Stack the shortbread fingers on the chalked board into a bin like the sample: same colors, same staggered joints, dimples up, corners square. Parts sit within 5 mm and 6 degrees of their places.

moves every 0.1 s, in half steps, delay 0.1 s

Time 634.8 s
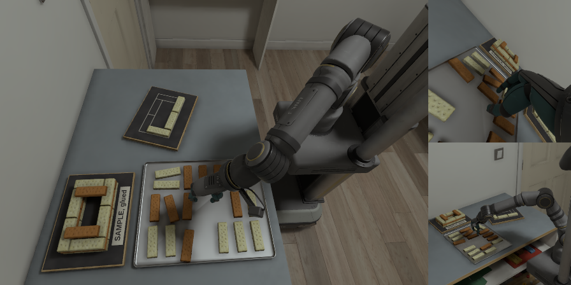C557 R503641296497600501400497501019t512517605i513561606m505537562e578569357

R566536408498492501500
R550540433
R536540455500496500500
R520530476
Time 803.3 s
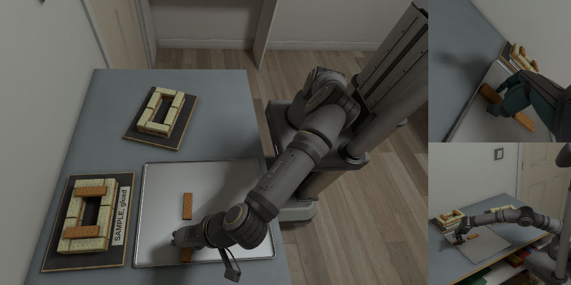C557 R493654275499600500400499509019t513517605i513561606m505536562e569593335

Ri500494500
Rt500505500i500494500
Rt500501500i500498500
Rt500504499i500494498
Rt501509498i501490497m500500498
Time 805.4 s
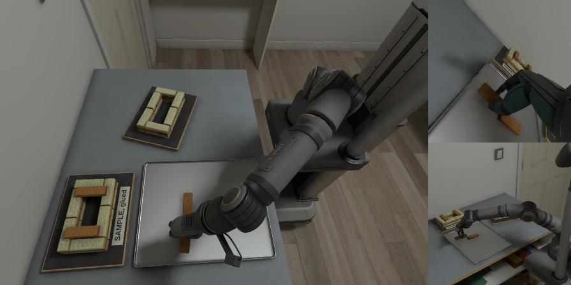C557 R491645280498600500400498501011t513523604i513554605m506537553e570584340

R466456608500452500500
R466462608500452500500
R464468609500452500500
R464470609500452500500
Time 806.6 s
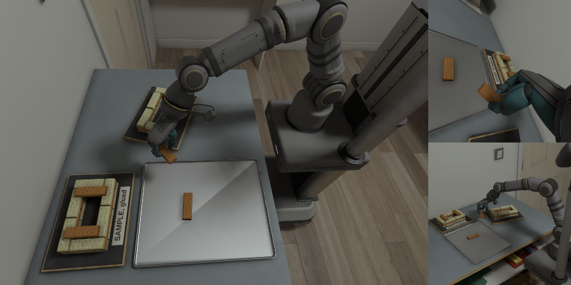C557 R474631330499600499429499429011t513523604i513554605m506537553e561566380

R462496610498450501500
R464502609500450500500
R466508608500452500500
R467516601500454500500
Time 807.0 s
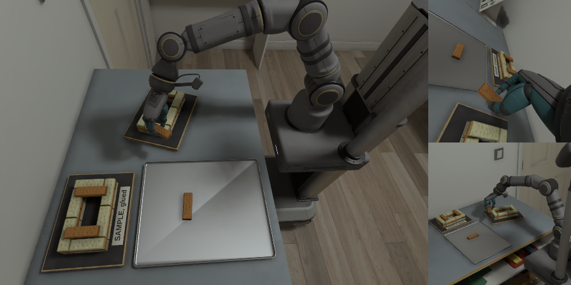C557 R468631347499600498451498413011t513523604i513554605m506537553e554571387

R471522590500460500500
R477530570500468500500
R485534549500478500500
R491528528
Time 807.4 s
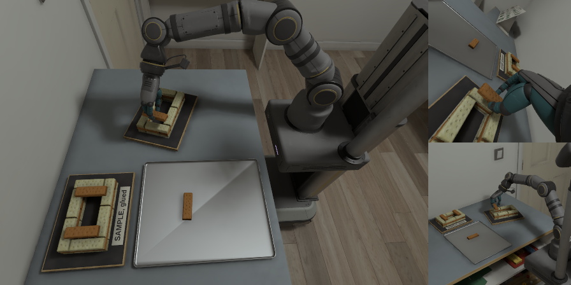C557 R463634362500600498473498404011t513523604i513554605m506537553e545579393

Rt499510497
hold
hold
hold
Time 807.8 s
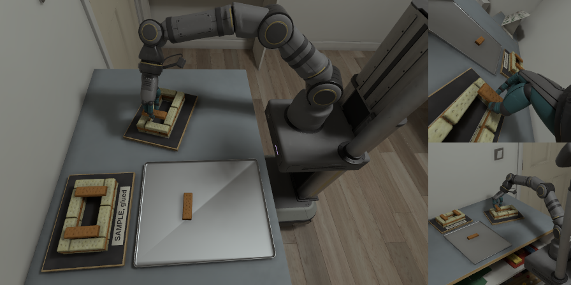C557 R462637365500600498478498403011t512522604i513554605m506537553e543582395

hold
Rt502510498
hold
R502500499
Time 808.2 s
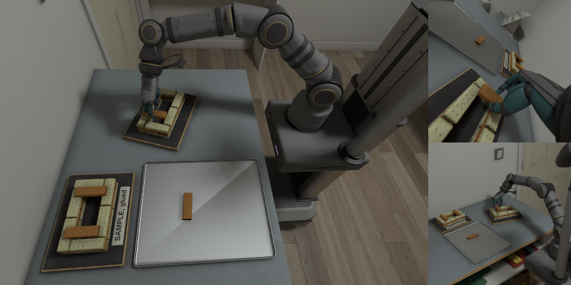C557 R462638365500600498478498403011t511523604i513554605m506537553e543582395

hold
hold
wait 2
R500504500
R502508499
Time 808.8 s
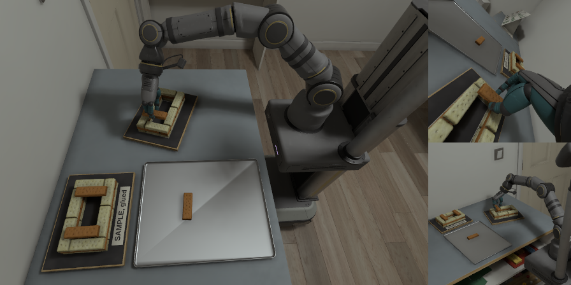C557 R462638365500600498478498403011t512522604i513554605m506537553e543582395

R503512501500502500500
R503514501
R501514502
R500514500
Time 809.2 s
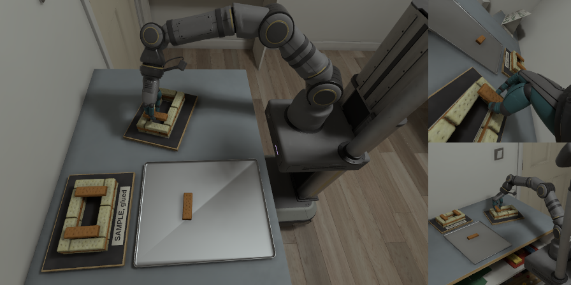C557 R463640365500600498477498403011t512522604i513554605m506537553e543582395

R500512500t501505499i501495499
R500510500t499500500i500499500
Rt500499500i500501500
Rt500498500i500502500
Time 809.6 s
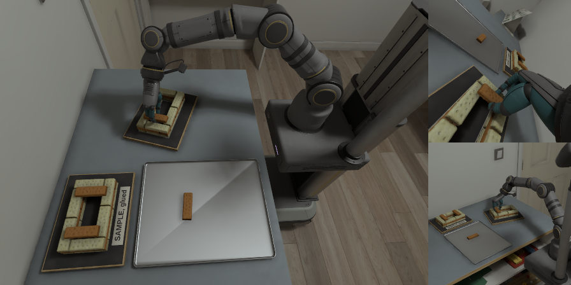C557 R463642365500600498477498403012t512521605i513555606m506537553e543582395

Rt500498500i500502500
R501500502t500498500i500503500
Rt501497500i500505500m500499504
Rm500499506
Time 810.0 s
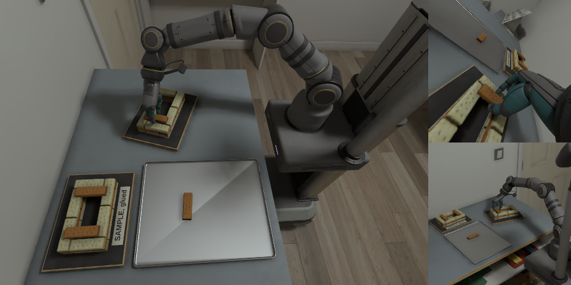C557 R463642365500600498477498403016t512519605i513558606m506537553e543582395

Rm500499507
R500496500m500500505
R500484500m500500504
R501470497500504500500
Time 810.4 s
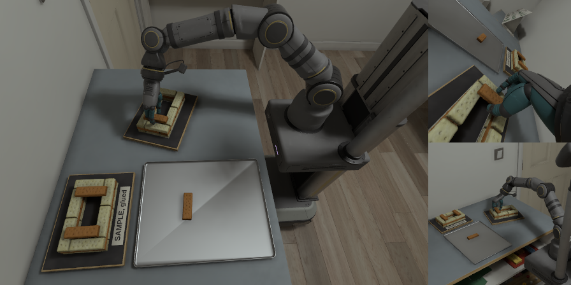C557 R463642365500600498477498403019t513517604i513561606m506536560e543582395

R508456483500512500500
R515450466500520500500
R525454444500532500500
R531464429500540500500
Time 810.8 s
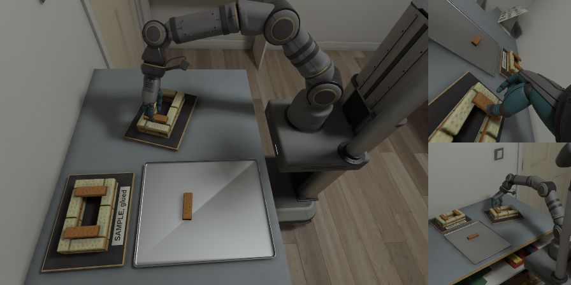C557 R464635362500600498470498405019t513517604i513562606m506536562e545579394

R536476420500546500500
R537486417500548500500
R537494417500550500500
R537500417500550500500
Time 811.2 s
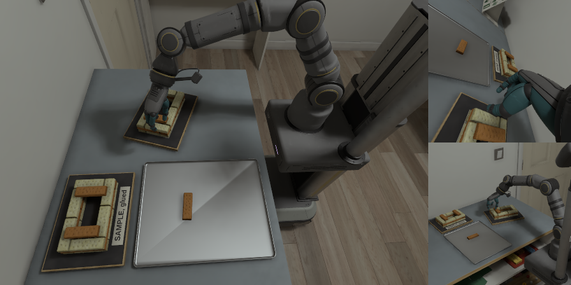C557 R470632349500600499447499415019t513517604i513562606m506536562e555570389

R537504417498550501500
R536506415498548501500
R537510417500548500500
R536514415500548500500
